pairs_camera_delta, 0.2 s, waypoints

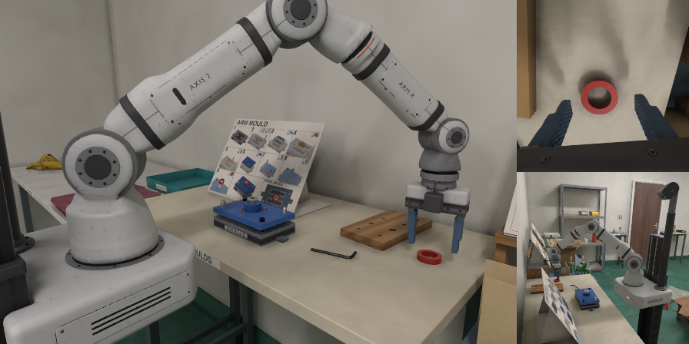R 366 147 728, 2 98 21, 79 11 -60, 72. Camera 344, -2 -98 -21

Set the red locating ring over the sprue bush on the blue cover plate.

position x=-3 y=+14 z=+5 grip=-11
